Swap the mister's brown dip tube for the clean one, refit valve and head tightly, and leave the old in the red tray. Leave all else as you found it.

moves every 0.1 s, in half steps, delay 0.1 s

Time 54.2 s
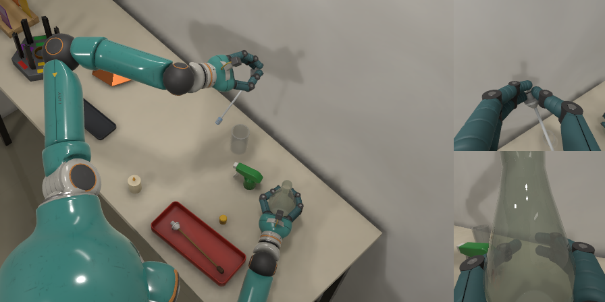C556 R561877467531500595595500469020t500479639i512516639m488517639e517862343 L534791507581534547531544415001t500512645i512496644m488491648e416780504

L551492422510530477500
L547496421510530477500
L544498418509530475500
L538500421507528477500
L530502430505524480500
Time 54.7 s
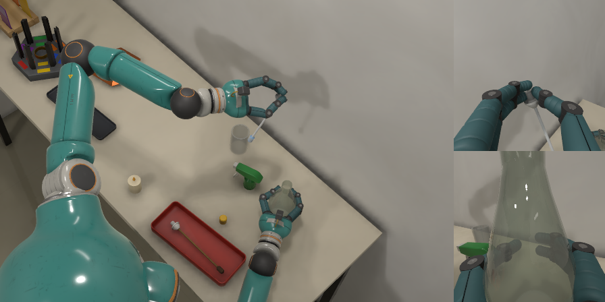C556 R561877467531500595595500469020t500479639i512516639m488517639e517862343 L547789485596512525517547413001t500512645i512496644m488491648e426787507

L524502441503520481500e532552507
L521502444502520483500e541602505
L518502444502520483500e554664494
L516506447500518482500m500511495e561694471
L513504450502516480500t500493497i500501499m500513494e555674450
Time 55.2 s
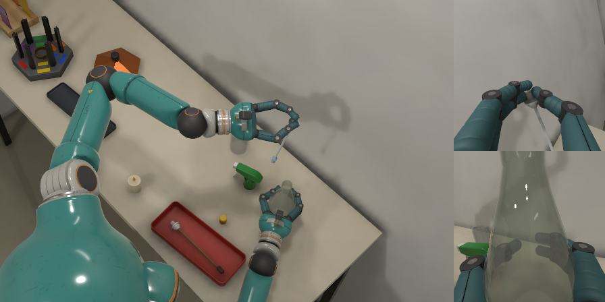C556 R561877467531500595595500469020t500479639i512516639m488517639e517862343 L554790468600496505507547412001t500512645i512496644m488491648e437812508

L510504453502516483500t500492497i500502499e544632445
L508504464501512487500e529586456
L506504481
L503502494
hold
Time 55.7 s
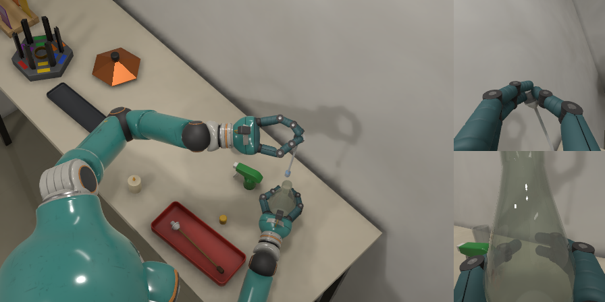C556 R561877467531500595595500469020t500479639i512516639m488517639e517862343 L556790458599485495503547412000t500511645i512498643m488491648e447841497

hold
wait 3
L501506501496500499500e502520489
L499512501493500499500e503536479
L499512501491500498500e503538476
L499510501494500497500e503532479
